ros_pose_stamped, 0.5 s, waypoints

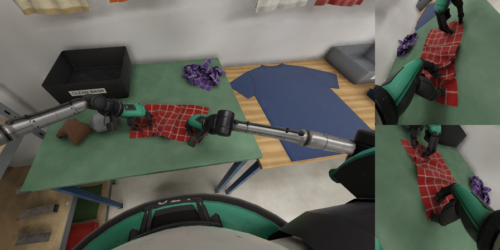R 395 -91 876, 1 0 -100, 88 47 1, 36, tips 15 21 124, 23 72 125, 6 72 125, -10 40 66, -22 39 59. L 472 127 881, 1 0 -100, -38 93 0, 36, tips 15 -21 124, 24 -72 125, 6 -72 126, -10 -40 66, -21 -39 60. Base. Head -9 54. Camera 80 -11 1423, 56 -9 -83, -15 -99 0
right_pose: {position: {x: 0.3954, y: -0.0913, z: 0.8760}, orientation: {x: 0.514, y: 0.858, z: 0.000, w: 0.005}}
right_gripper: {position: 0.0360}
right_thumb: {thumb_x: 0.0151, thumb_y: 0.0213, thumb_z: 0.1241}
right_index: {index_x: 0.0234, index_y: 0.0723, index_z: 0.1253}
right_middle: {middle_x: 0.0065, middle_y: 0.0724, middle_z: 0.1251}
right_ring: {ring_x: -0.0097, ring_y: 0.0404, ring_z: 0.0661}
right_little: {little_x: -0.0216, little_y: 0.0387, little_z: 0.0593}
left_pose: {position: {x: 0.4716, y: 0.1274, z: 0.8810}, orientation: {x: -0.192, y: 0.981, z: 0.001, w: 0.003}}
left_gripper: {position: 0.0356}
left_thumb: {thumb_x: 0.0150, thumb_y: -0.0214, thumb_z: 0.1241}
left_index: {index_x: 0.0235, index_y: -0.0718, index_z: 0.1253}
left_middle: {middle_x: 0.0064, middle_y: -0.0721, middle_z: 0.1256}
left_ring: {ring_x: -0.0098, ring_y: -0.0401, ring_z: 0.0663}
left_little: {little_x: -0.0214, little_y: -0.0389, little_z: 0.0599}
base: {forward: 0.0000, left: 0.0000, turn_left: 0.000}
head: {pan: -0.150, tilt: 0.950}

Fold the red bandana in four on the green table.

right_pose: {position: {x: 0.3956, y: -0.0912, z: 0.8721}, orientation: {x: 0.514, y: 0.858, z: 0.000, w: 0.005}}
right_thumb: {thumb_x: 0.0152, thumb_y: 0.0212, thumb_z: 0.1241}
right_index: {index_x: 0.0234, index_y: 0.0719, index_z: 0.1253}
right_middle: {middle_x: 0.0065, middle_y: 0.0720, middle_z: 0.1254}
right_ring: {ring_x: -0.0099, ring_y: 0.0400, ring_z: 0.0660}
right_little: {little_x: -0.0214, little_y: 0.0387, little_z: 0.0593}
left_pose: {position: {x: 0.4717, y: 0.1267, z: 0.8740}, orientation: {x: -0.192, y: 0.981, z: 0.001, w: 0.003}}
left_gripper: {position: 0.0353}
left_thumb: {thumb_x: 0.0149, thumb_y: -0.0214, thumb_z: 0.1243}
left_index: {index_x: 0.0235, index_y: -0.0710, index_z: 0.1248}
left_middle: {middle_x: 0.0064, middle_y: -0.0719, middle_z: 0.1254}
left_ring: {ring_x: -0.0098, ring_y: -0.0405, ring_z: 0.0661}
left_little: {little_x: -0.0212, little_y: -0.0383, little_z: 0.0594}
base: {forward: 0.0001, left: 0.0000, turn_left: 0.000}
